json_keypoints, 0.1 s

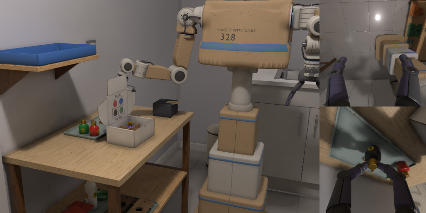R 251 -611 94, 19 -31 -93, 86 52 0, 16, tips 0 -17 145, 0 16 146. L 279 300 217, 0 0 -100, 0 -100 0, 126, tips 0 75 146, 0 -74 147. Base. Camera 1704 236 574, -89 -36 -27, -37 93 0
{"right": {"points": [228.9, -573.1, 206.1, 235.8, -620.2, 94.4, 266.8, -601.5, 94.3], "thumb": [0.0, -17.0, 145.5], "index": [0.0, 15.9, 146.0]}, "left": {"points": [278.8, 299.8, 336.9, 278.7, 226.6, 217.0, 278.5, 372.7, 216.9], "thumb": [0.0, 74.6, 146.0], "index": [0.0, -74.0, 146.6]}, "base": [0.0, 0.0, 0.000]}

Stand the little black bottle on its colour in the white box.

{"right": {"points": [224.2, -569.5, 211.4, 236.7, -614.1, 100.1, 255.2, -602.9, 99.8], "thumb": [0.0, -1.6, 138.9], "index": [0.0, -6.5, 135.5]}, "left": {"points": [278.8, 299.7, 336.9, 278.8, 226.5, 217.0, 278.6, 372.6, 216.8]}, "base": [-0.2, -0.1, 0.000]}
